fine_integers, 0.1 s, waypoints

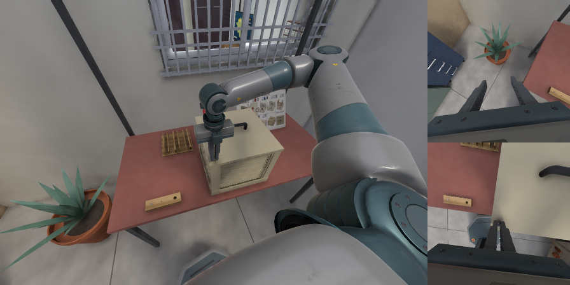R 443 -209 315, 0 0 -100, -21 -98 0, 8. L 460 485 374, 38 17 -91, 42 -91 0, 69. Base. Camera 123 -37 777, 61 -33 -72, -47 -88 0
44254,-20935,31532,31205,-3242,-33,816,45953,48472,37357,-29127,-6398,-6455,6901,0,0,0

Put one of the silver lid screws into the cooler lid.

44573,-20747,31395,31183,-3413,-9,0,45964,48545,37317,-29065,-6344,-6430,6901,-11,-35,6
